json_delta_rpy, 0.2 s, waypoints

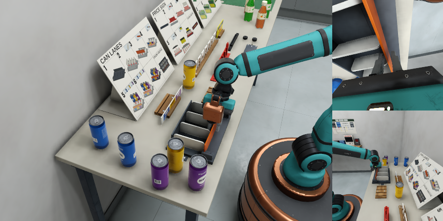R 529 66 63, 13 32 -94, -92 38 0, 21. Camera 695 858 861, 2 -74 -67, -100 -2 -1

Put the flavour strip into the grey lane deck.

{"arm": {"position": {"x": 0.3, "y": -1.0, "z": 41.9}, "rotation": {"roll": 0.3, "pitch": -0.6, "yaw": 0.0}, "grip": 0.18}}
